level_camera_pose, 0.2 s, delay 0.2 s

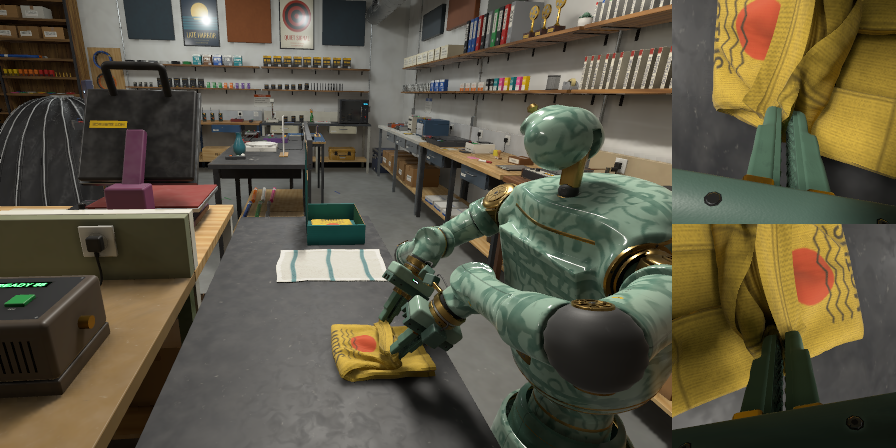R 126 492 781, -54 78 -32, -81 -58 -6, 5. L 137 491 662, -57 79 20, 82 58 5, 6. Base. Camera 1349, 1 32 95, 100 -2 0
R532623445446578468419442494005 L534623415443579520582558505006 B500500500

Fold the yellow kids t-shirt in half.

R533624445443576468422438494000 L536624416439577520579561505007
